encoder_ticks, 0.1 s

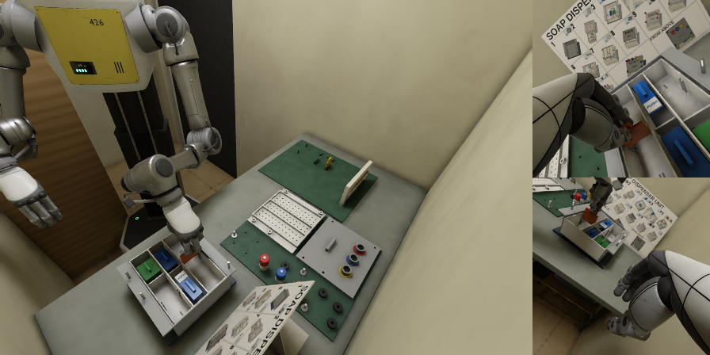R joints 9 19 -25 131 24 -86 2, 505 -124 177, 7 6 -100, 76 64 9, 33, tips 14 26 135, 25 75 135, 6 76 135, -11 76 131. L joints 21 14 -24 97 -13 -93 62, 642 241 126, 2 2 -100, -81 -58 -3, 1, tips 17 -42 134, 26 -58 136, 7 -58 136, -11 -47 60. Torso joints 881. Base. Camera 1049 342 752, -71 19 -67, 20 98 6
2145,2261,1767,3541,2326,1074,2073,33,14,26,135,25,75,135,6,76,135,-11,76,131,2291,2203,1770,3157,1896,991,2752,1,17,-42,134,26,-58,136,7,-58,136,-11,-47,60,881,0,0,2048

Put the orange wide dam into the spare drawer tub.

2145,2261,1767,3540,2326,1074,2073,33,15,26,135,25,75,135,6,75,135,-11,76,131,2291,2203,1770,3157,1895,992,2752,0,18,-64,125,23,-46,131,6,-48,130,-12,-46,60,881,0,0,2048
